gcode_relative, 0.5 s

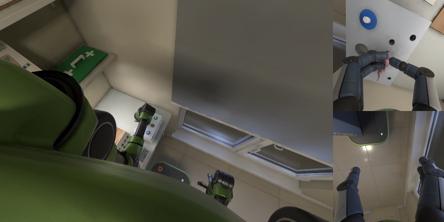R 152 -220 119, 11 0 -99, 99 0 11, 126, tips 0 -75 146, 12 74 147, -12 74 147. L 366 351 108, 2 -4 -100, -30 95 -4, 0, tips 0 9 129, 12 -9 131, -12 -8 131. Base. Head 25 62. Camera 89 27 1040, 43 20 -88, 42 -91 0

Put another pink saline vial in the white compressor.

T2 G91 G1 X-0.2 Y-0.4 Z-11.2 A0.0 B0.0 C0.0 S0.0
